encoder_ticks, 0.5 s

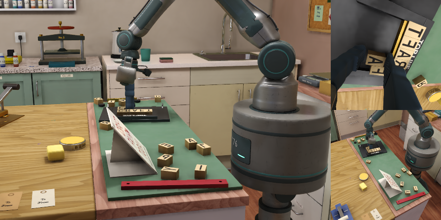R joints 34 36 103 14 45 -31, 497 -265 51, 5 18 -98, 23 95 19, 44. Torso joints 221. Base. Camera 817 1267 429, -28 -93 -24, -96 29 0
2438,2457,3218,2211,2564,1697,44,221,0,0,2048

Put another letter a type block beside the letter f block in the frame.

2469,2474,3189,2291,2628,1615,44,221,0,0,2048
